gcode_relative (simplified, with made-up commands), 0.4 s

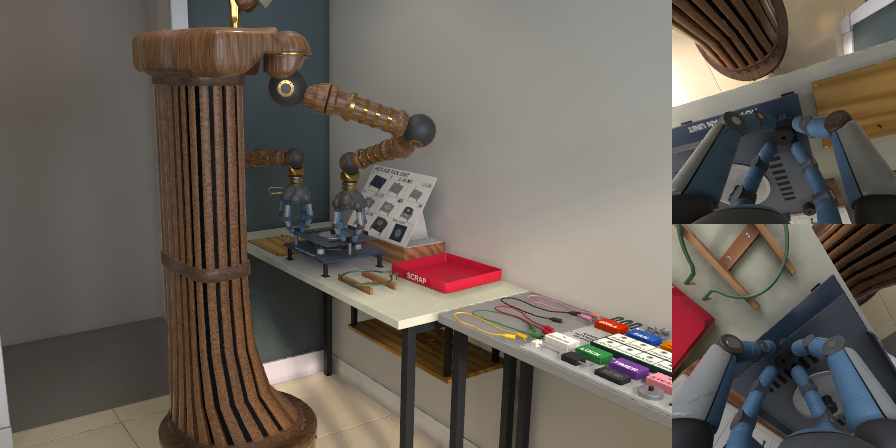R 446 -114 138, -1 -1 -100, 3 100 -1, 39, tips 0 -29 179, 29 0 179, 0 29 178, -29 0 178. L 372 138 137, 0 1 -100, -39 92 0, 39, tips 0 30 179, 30 0 179, 0 -29 179, -30 0 178. Base. Camera -1233 -2184 789, 60 77 -22, 79 -61 0

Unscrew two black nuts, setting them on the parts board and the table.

T1 G91 G1 X-0.2 Y-0.4 Z-0.4 A0.3 B-0.2 C-41.3 S39.8
T2 G91 G1 X-0.2 Y-0.4 Z0.2 A0.1 B0.0 C-41.4 S39.5
